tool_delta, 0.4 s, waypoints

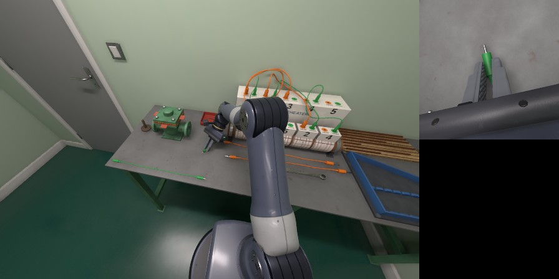R -13 587 465, -43 81 -39, -68 0 74, 11. Base. Head 12 48. Camera 1453, 0 74 67, 100 0 0

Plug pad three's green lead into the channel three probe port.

R536481427503490496489 B500500500
